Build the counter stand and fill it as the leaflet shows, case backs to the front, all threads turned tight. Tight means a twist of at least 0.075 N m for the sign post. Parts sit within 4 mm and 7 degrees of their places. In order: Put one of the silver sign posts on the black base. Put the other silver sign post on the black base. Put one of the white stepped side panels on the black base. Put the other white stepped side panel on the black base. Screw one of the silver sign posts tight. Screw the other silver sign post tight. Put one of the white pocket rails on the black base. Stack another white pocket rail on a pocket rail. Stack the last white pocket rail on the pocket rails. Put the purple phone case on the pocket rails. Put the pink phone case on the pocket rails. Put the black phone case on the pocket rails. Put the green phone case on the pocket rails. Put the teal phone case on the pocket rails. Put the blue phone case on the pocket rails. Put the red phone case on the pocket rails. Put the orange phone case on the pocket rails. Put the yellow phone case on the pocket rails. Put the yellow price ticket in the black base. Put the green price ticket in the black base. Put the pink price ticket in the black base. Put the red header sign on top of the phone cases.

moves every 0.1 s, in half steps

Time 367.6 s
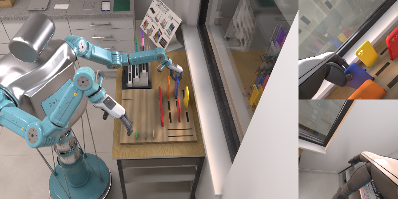C549 R464714407500600500584500446096t515488623i521606624m504606625e396716397 L537824579503600500400503503000t517457622i522445622m504446624e440780576

L483424498503504489500
L469426497506508478500
L455432498510512469500
L449438499510514465500
L449440499510512465500
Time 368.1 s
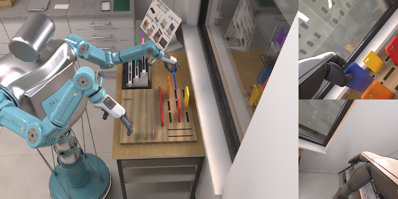C549 R464714407500600500584500446096t515488623i521606624m504606625e396716397 L529803579525597506404524512000t517457622i522445622m504446623e426785581

L451442498510512465500
L451440498513512465500
L446438498513512465500
L442430498510512465500
L436422499508512466500
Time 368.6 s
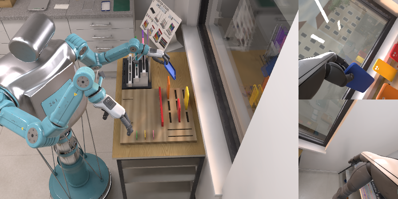C549 R464714407500600500584500446096t515488623i521606624m504606625e396716397 L517786578555583511418551526000t517457622i522445622m504446623e406789583

L433418498509512467500
L431416499509512467500
L431414499508512468500e430484514
L431412499507510471500
L426416502507510471500
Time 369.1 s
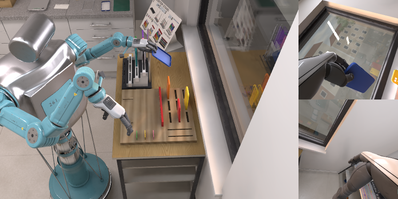C549 R464714407500600500584500446096t515488623i521606624m504606625e396716397 L499762578577563510439569538000t517458622i522445622m504446623e387785587

L421424510507510471500
L413444521505510476500e390444508
L408468535502506483500e399466474
L404484546499504489500e416498439
L403496552497502495500e438514425
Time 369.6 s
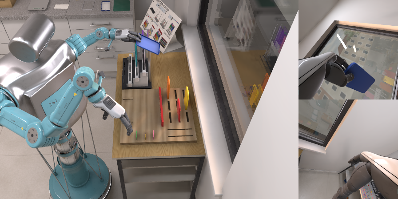C549 R463714407500600500584500446096t515488623i521606624m504606625e396716397 L476749584588547507455577544000t517458622i522445622m504446623e361777583

L401500553496502500500
L399500554493500504500e471520436
L400500555492500507500e495528446
L402504554491500509500e509528458
L410518557489498513500e519524476
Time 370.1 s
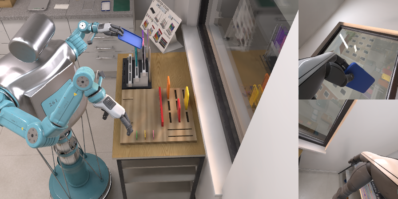C549 R464714407500600500584500446096t515488623i521606624m504606625e396716397 L450748597586550505453578541000t517458622i522445622m504446623e355781568

L430540559484496520500e526524493
L465564556482494529500e540526505
L509584545481494531500e556530510
L540592535480492534500e546522513
L550588527481492536500e525506520
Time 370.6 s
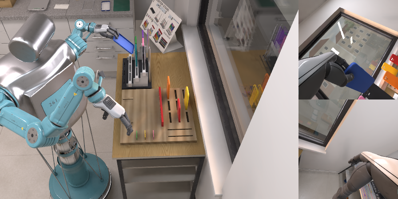C549 R464714407500600500584500446096t515488623i521606624m504606625e396716397 L444765610573569500434570527000t517458622i522445622m504446623e365788568

L548580524484490537500
L542572522483490535500
L541570521483490535500
L541568521483492535500
L541568521484492534500
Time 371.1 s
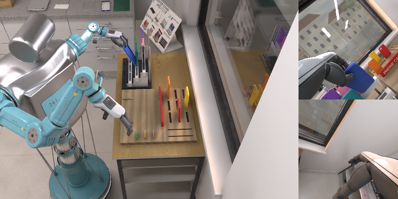C549 R464714407500600500584500446096t515488623i521606624m504606625e396716397 L455786615548587491414549511000t517458622i522445622m504446623e369785577

L538566520484492532500
L529562516487492526500e518488531
L516554507494496515500e507496512
L505538502
L500518500
